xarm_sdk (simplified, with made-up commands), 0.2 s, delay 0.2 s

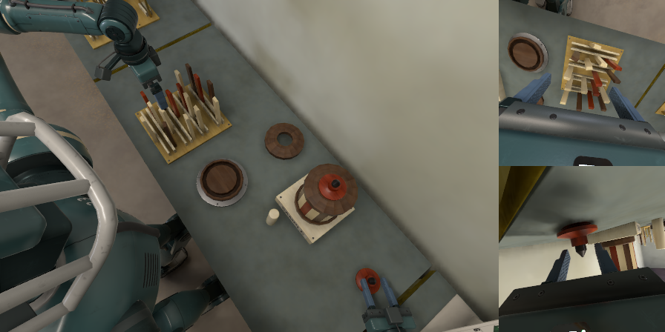R 544 -398 41, 50 76 -41, -84 55 1, 47. L 326 353 271, 0 0 -100, 0 100 0, 110. Base. Camera 256 -169 871, 24 30 -93, 81 -58 2
right.set_servo_cartesian([544.3, -398.4, 40.9, 178.8, 66.0, -124.4])
right.set_gripper_position(364)
left.set_servo_cartesian([326.3, 352.6, 270.5, -180.0, 0.0, -180.0])
left.set_gripper_position(850)
base.move(0.0, 0.0, 0.0)

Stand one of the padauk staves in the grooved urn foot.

right.set_servo_cartesian([545.6, -396.2, 55.8, 193.3, 55.2, -106.8])
